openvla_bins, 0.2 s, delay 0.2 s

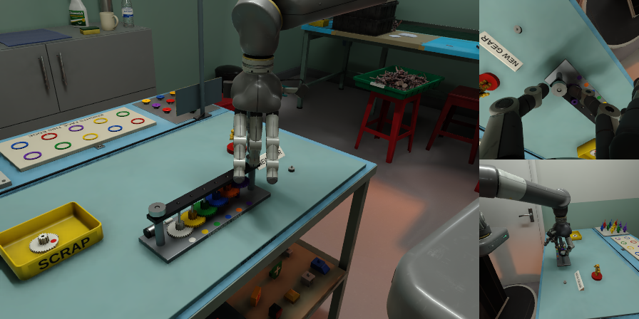R 29 -17 808, -3 87 48, 0 48 -87, 35, tips 0 -31 176, 30 124 157, 0 28 178, -30 124 157. Base. Camera 493, 3 -87 -49

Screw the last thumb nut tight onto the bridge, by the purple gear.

128 128 128 130 68 95 41 128 130 128 128 128 128 128 126 128 128 128 128 128 128 128
